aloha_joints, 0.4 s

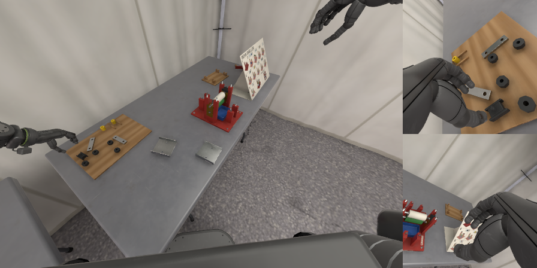R joints 109 71 -68 92 95 -75 4, 531 -360 1227, 28 10 -96, 90 33 29, 35, tips 12 15 104, 18 63 105, 3 63 105, -11 64 102, -23 65 92. L joints 88 73 -111 61 136 -46 -62, 525 533 842, 0 0 -100, -87 49 0, 39, tips 13 -14 105, 18 -65 105, 3 -65 106, -10 -65 102, -23 -67 92. Torso joints 670. Base. Camera 130 -7 1335, 64 -6 -77, -9 -100 0
[1.538, 1.282, -1.937, 1.072, 2.365, -0.807, -1.088, 0.49, 0.013, -0.014, 0.105, 0.018, -0.065, 0.105, 0.003, -0.065, 0.106, -0.010, -0.065, 0.102, -0.023, -0.067, 0.092, 1.898, 1.242, -1.185, 1.611, 1.653, -1.314, 0.075, 0.43, 0.012, 0.015, 0.104, 0.018, 0.063, 0.105, 0.003, 0.063, 0.105, -0.011, 0.064, 0.102, -0.023, 0.065, 0.092, 0.670, 0.000, 0.000, 0.000]

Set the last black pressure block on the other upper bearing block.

[1.299, 1.180, -1.856, 0.919, 2.547, -0.750, -1.293, 0.49, 0.013, -0.013, 0.105, 0.017, -0.065, 0.106, 0.003, -0.065, 0.106, -0.010, -0.065, 0.102, -0.023, -0.068, 0.092, 1.897, 1.243, -1.185, 1.611, 1.654, -1.314, 0.075, 0.44, 0.012, 0.015, 0.104, 0.018, 0.063, 0.105, 0.003, 0.063, 0.105, -0.011, 0.064, 0.102, -0.023, 0.065, 0.092, 0.670, 0.000, 0.000, 0.000]
